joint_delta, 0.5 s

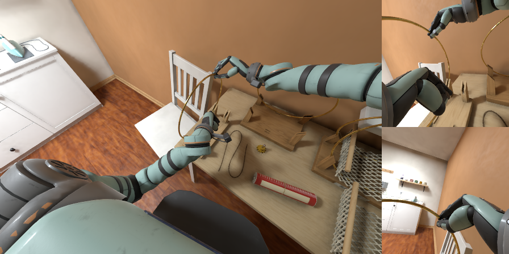R joints 105 28 -111 67 50 40 72, 570 140 1049, -19 79 -58, 58 57 58, 0, tips 13 32 104, 18 43 106, 3 45 105. L joints 14 11 -34 126 -4 -89 107, 472 86 900, 55 -36 -75, -77 -56 -30, 0, tips 17 -37 68, 15 -39 104, 5 -37 63. Torso joints 240. Base. Head 24 49. Camera 130 32 1354, 50 27 -82, 40 -91 -5

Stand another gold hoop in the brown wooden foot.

R466580667690586259252501t501508498i499495498m500499499 Lt501500500i500500500m500500500 B500500500
